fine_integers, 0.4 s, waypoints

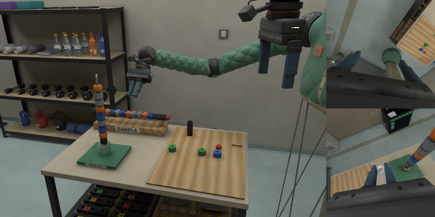R 919 -145 1116, 35 62 -70, 87 -49 0, 21. L 574 445 1343, 0 0 -100, 0 -100 0, 110. Base. Camera 861 1014 1503, -6 -93 -37, -100 7 -2
91864,-14467,111587,-22336,-13069,-9301,2147,57385,44478,134314,31403,8,-30,11000,0,0,0

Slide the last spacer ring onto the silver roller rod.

102904,-21930,120612,-23757,-11410,-9853,1204,57373,44467,134332,31402,7,-14,11000,3,5,0
